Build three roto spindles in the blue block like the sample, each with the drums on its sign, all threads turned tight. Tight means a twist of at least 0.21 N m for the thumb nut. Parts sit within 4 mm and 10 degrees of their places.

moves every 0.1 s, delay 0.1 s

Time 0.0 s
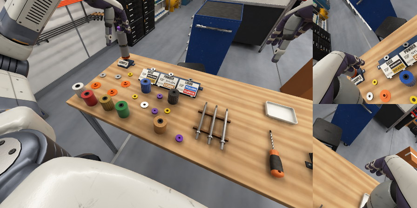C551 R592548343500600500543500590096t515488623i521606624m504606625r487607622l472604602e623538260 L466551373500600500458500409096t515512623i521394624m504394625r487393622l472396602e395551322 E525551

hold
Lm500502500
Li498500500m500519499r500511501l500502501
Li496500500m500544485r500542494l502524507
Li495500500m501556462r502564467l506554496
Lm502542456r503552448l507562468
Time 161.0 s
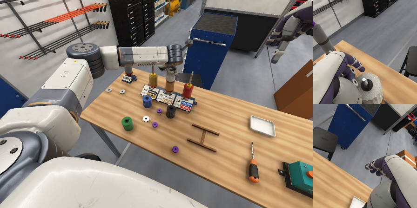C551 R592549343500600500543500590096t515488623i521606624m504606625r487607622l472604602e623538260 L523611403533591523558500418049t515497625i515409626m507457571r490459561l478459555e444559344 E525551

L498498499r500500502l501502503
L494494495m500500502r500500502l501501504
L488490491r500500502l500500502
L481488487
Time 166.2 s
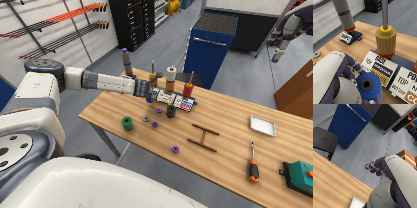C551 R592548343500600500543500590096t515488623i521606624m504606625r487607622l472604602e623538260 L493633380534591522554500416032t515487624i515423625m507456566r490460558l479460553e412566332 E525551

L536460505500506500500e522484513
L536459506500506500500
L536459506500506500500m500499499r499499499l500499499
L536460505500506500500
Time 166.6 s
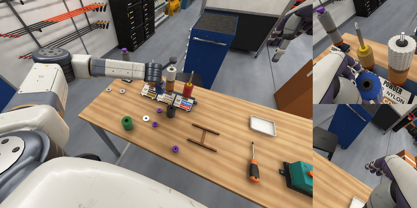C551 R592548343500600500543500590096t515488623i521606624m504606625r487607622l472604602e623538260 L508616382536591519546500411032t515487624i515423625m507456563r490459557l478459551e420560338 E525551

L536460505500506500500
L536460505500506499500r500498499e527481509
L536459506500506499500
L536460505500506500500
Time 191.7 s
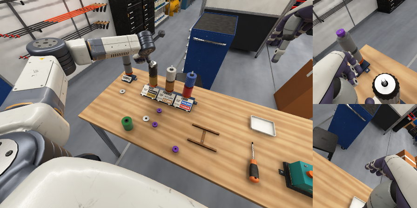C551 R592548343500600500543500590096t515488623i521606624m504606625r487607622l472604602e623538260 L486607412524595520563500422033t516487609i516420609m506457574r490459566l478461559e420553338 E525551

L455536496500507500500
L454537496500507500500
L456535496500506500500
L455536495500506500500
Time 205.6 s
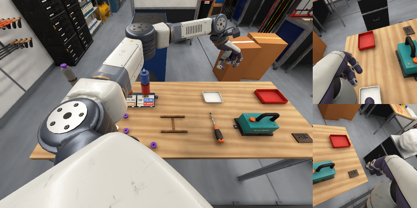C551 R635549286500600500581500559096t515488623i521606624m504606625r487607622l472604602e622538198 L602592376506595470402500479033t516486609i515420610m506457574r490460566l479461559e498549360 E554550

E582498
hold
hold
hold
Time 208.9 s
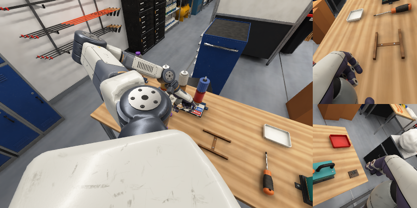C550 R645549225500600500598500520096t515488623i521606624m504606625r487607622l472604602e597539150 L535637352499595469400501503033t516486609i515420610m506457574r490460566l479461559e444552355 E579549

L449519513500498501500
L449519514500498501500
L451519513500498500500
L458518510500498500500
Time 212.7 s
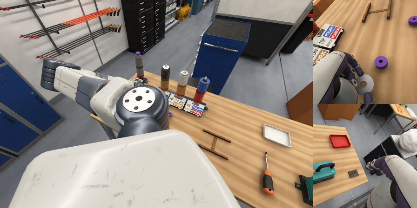C550 R645549225500600500598500520096t515488623i521606624m504606625r487607622l472604602e597539150 L503655353502595469400500495020t518478606i517430607m506457567r490460560l479460554e425561333 E579549

L527455518500490500500
L531459521499489500500
L534462523499489500500t499494498m500499498r499499499l500499499
L536463525500490500500
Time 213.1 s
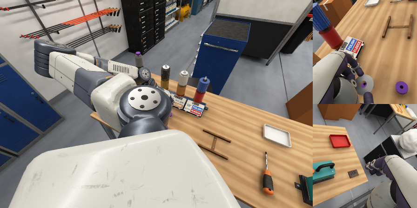C550 R645549225500600500598500520096t515488623i521606624m504606625r487607622l472604602e597539150 L514635361506595470402500481020t518478606i517429607m506457564r491459557l479459552e427549337 E579549

L537464525500490500500
L537464525500489500500m500499499r500498499
L536464525500489500500
L536464525500490499500
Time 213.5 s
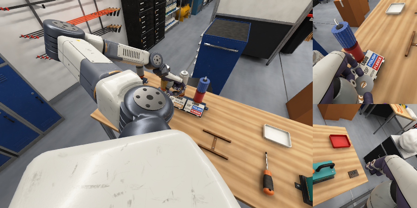C550 R645549225500600500598500520096t515488623i521606624m504606625r487607622l472604602e597539150 L530620371510595471406499466020t517478606i517429608m506455563r490458556l478459551e435540346 E579549

L536464525500490499500
L537465525500489500500
L539472526500489500500
L540480526501490500500
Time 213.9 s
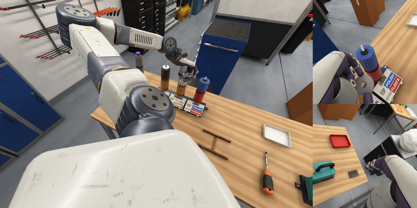C550 R645549225500600500598500520096t515488623i521606624m504606625r487607622l472604602e597539150 L546604382515595473412500452021t517478606i517429608m506455562r490457556l478459551e446534353 E579549

L539489523501491500500
L534497519500492500500
L522500510500495499500
L510500501
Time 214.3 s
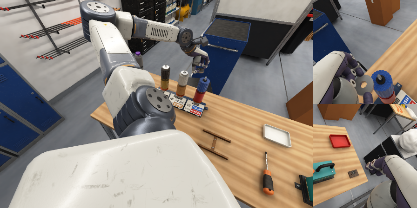C550 R645549225500600500598500520096t515488623i521606624m504606625r487607622l472604602e597539150 L562599392518595475419499441021t517478606i517429608m506455562r490457556l478459551e458534361 E579549

L503499498
hold
hold
hold
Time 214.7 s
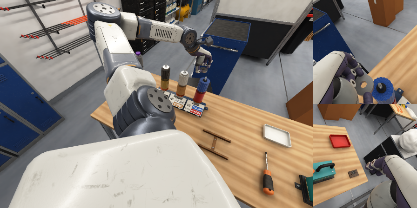C550 R645549225500600500598500520096t515488623i521606624m504606625r487607622l472604602e597539150 L565599392519595475420500440021t517478606i517429608m506455562r490457556l478459551e461535362 E579549

hold
hold
L499500500
L498500500
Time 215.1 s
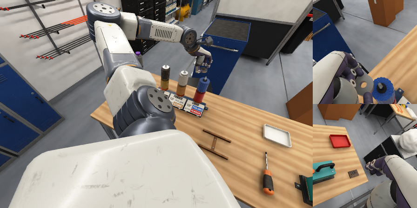C550 R645549225500600500598500520096t515488623i521606624m504606625r487607622l472604602e597539150 L565599392519595475420500440021t517478606i517429608m506455562r490457556l478459551e460535362 E579549

L499500500
hold
hold
L503502496
L506505491
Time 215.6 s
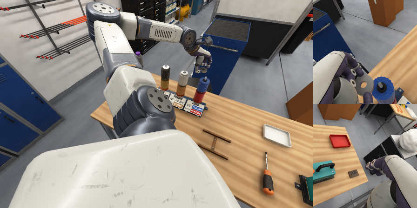C550 R645549225500600500598500520096t515488623i521606624m504606625r487607622l472604602e597539150 L565599392519595475420500440021t517478606i517429608m506455562r490457556l478459551e460535362 E579549

L509507487
L511507486
L508508490
L504510495
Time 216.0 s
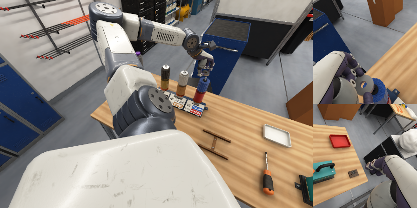C550 R645549225500600500598500520096t515488623i521606624m504606625r487607622l472604602e597539150 L568602388519595475420500440021t517478606i517429608m506455562r490457556l478459551e462535363 E579549

L501511499
L500512500
L500512500
L500511500
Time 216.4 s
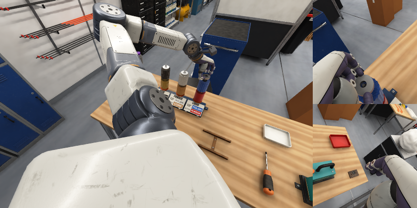C550 R645549225500600500598500520096t515488623i521606624m504606625r487607622l472604602e597539150 L569606386519595475420500440021t517478606i517429608m506455562r490457556l478459551e464536364 E579549

L500509500
L500506500
hold
hold
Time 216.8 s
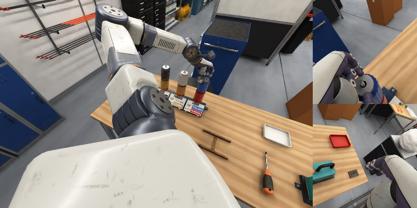C550 R645549225500600500598500520096t515488623i521606624m504606625r487607622l472604602e597539150 L569610386519595475420500440021t517478606i517429608m506455562r490457556l478459551e465537364 E579549

hold
L500500500t500497499i500503499
Lt500501500i500501500
Lt500502500i500498500
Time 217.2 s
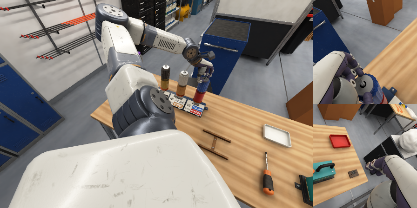C550 R645549225500600500598500520096t515488623i521606624m504606625r487607622l472604602e597539150 L569610386519595475420500440021t517478606i517430608m506455562r490457556l478459551e465537364 E579549

Lt499505500i500496500
Lt499509503i499491502m500501503r500501502l500501502
Lt499507502m500501506r500500504l500501504
Lt499504502r500501505l500501503
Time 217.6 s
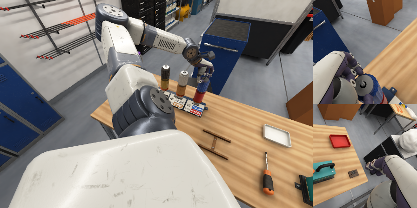C550 R645549225500600500598500520096t515488623i521606624m504606625r487607622l472604602e597539150 L569610386519595475420500440028t516483607i517425608m506455563r490457556l478459552e465537364 E579549

Lm500500506r500503505l501501505
Lm500500506r500503504
L499498501t500499500r500502503l501501504
L496493505m500500503r500500502l500500502
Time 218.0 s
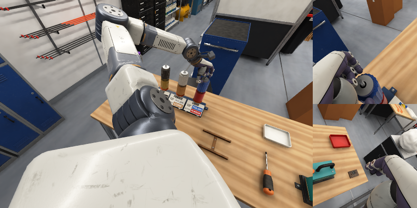C550 R645549225500600500598500520096t515488623i521606624m504606625r487607622l472604602e597539150 L569610386519595475420500440034t515487609i516420610m506456571r490460563l479460557e465537364 E579549

L493486510r500500502
L491483511l500500501
L492484509
L495490506r500499501
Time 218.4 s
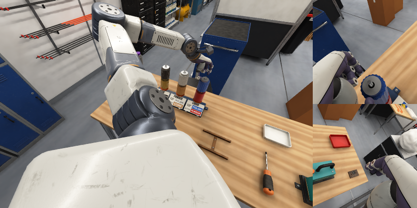C550 R645549225500600500598500520096t515488623i521606624m504606625r487607622l472604602e597539150 L566605389519595475420500440033t516486609i516420610m506456574r490460565l479461559e462535363 E579549

L499496503
L500499501m500500501
hold
hold
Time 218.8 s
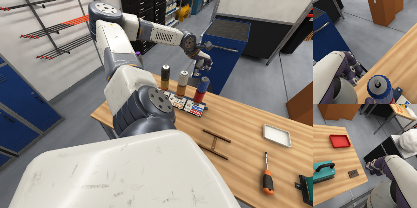C550 R645549225500600500598500520096t515488623i521606624m504606625r487607622l472604602e597539150 L565603391519595475420500440033t516486609i516420610m506456574r490460566l479461560e461535363 E579549

Lt500501501i499499502
Lt501504507i499494509
Lt502513513i498484514
Lt500521513i500479511
Lt499521507i501483505
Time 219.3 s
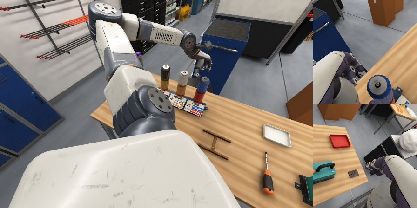C550 R645549225500600500598500520096t515488623i521606624m504606625r487607622l472604602e597539150 L565603391519595475420500440042t517491616i514412619m506456575r490459566l479461560e461535363 E579549

Lt499512502
Lt499506499i501497500
hold
hold
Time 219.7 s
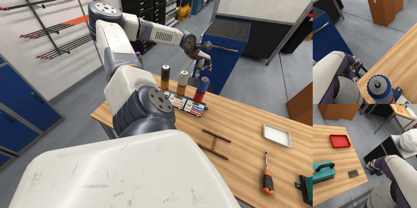C550 R645549225500600500598500520096t515488623i521606624m504606625r487607622l472604602e597539150 L565603391519595475420500440071t515511623i515394624m506456575r490459566l479461560e461535363 E579549

L494496497501501501500t500488501i500511501
L485491492502502502500t500488501i500512501
L473482485503503502500t500486501i500512501
L463477479504505503500t500488500i500512500
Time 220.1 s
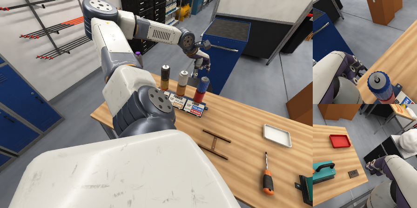C550 R645549225500600500598500520096t515488623i521606624m504606625r487607622l472604602e597539149 L561600389517596477419500441055t515501624i515406625m506456575r490459566l479461560e459533361 E579549

L460482477504506503500t500487500i500513500
L463494478504506503500t500488500i500511500
L469516482505506503500t500496500i500502500m500500499
L475537486505507504500t500492500i500506500m500500497r500500498l500500498
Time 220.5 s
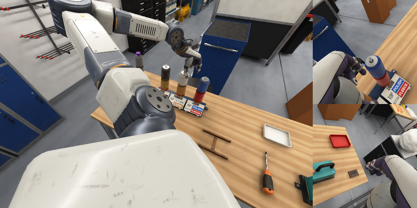C550 R646549225500600500598500520096t515488623i521606624m504606625r487607622l472604602e597539150 L545595380511598483415501448034t515487625i515420625m506456575r490459566l479461560e446525350 E579549

L478548487505507504500t500501500i500501500m500501500r500501500l501500500
L478551488505506503500t500497500i500506500m500501500r500500499l500500499
L477552487505505503500t500501500i499500500m500500502r500500501l500500501
L477551486505506503500
